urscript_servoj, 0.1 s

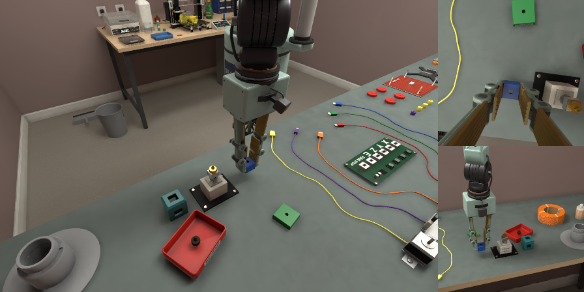R joints -49 45 130 -3 5 143, 410 442 65, 1 0 -100, 100 -2 1, 32. Torso joints 229. Camera 718 767 487, -42 -64 -64, -83 56 -1
servoj([-0.8633, 0.7816, 2.2632, -0.0514, 0.0899, 2.5031])
rq_move(209)
set_torso([0.229])

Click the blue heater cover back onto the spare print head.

servoj([-0.8597, 0.7114, 2.2555, -0.0262, 0.1754, 2.4745])
rq_move(224)
